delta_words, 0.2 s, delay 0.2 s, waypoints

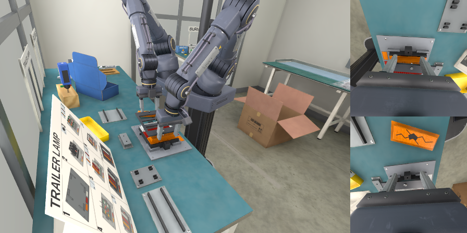R -77 446 812, 8 99 -14, 89 -1 45, 62. L 16 446 626, -8 99 15, -89 0 -45, 62. Base. Camera 525, 5 50 87, 99 -10 0

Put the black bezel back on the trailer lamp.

R right 14 down 20 near 16 tipnear 1 ccw 2 L right 18 down 20 near 6 ccw 2 close 1 B500499500
